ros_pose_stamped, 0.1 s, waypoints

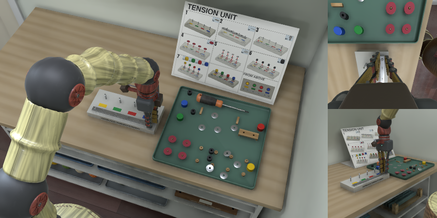R 549 77 54, 0 1 -100, -94 -34 0, 15. Camera 35 -401 1153, 44 35 -83, 60 -80 -3
pose: {position: {x: 0.5494, y: 0.0774, z: 0.0538}, orientation: {x: -0.819, y: 0.574, z: 0.002, w: 0.001}}
gripper: {position: 0.0150}

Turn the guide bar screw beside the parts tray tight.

pose: {position: {x: 0.5512, y: 0.0780, z: 0.0538}, orientation: {x: -0.891, y: 0.453, z: 0.002, w: 0.002}}
